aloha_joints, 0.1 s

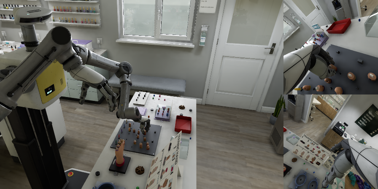R joints 69 75 -25 117 -100 102 -128, 514 -259 573, 0 0 -100, 100 0 0, 104, tips 9 -10 133, 25 112 135, 7 113 135, -11 113 131. L joints 52 44 -96 99 33 -89 148, 577 264 30, 0 0 -100, -45 -89 0, 15, tips 16 -36 135, 26 -66 135, 7 -67 135, -11 -43 71. Torso joints 885. Base. Camera 811 -812 951, -20 85 -49, 97 24 1
[0.916, 0.761, -1.674, 1.733, 0.583, -1.546, 2.587, 0.14, 0.016, -0.036, 0.135, 0.026, -0.066, 0.135, 0.007, -0.067, 0.135, -0.011, -0.043, 0.071, 1.211, 1.309, -0.434, 2.045, -1.744, 1.777, -2.228, 1.00, 0.009, -0.010, 0.133, 0.025, 0.112, 0.135, 0.007, 0.113, 0.135, -0.011, 0.113, 0.131, 0.885, 0.000, 0.000, 0.000]

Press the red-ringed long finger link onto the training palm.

[0.916, 0.761, -1.674, 1.735, 0.584, -1.547, 2.587, 0.00, 0.017, -0.043, 0.133, 0.026, -0.064, 0.135, 0.007, -0.064, 0.134, -0.011, -0.043, 0.068, 1.211, 1.309, -0.434, 2.045, -1.744, 1.777, -2.227, 1.00, 0.009, -0.010, 0.133, 0.025, 0.112, 0.135, 0.007, 0.113, 0.135, -0.011, 0.113, 0.131, 0.885, 0.000, 0.000, 0.000]
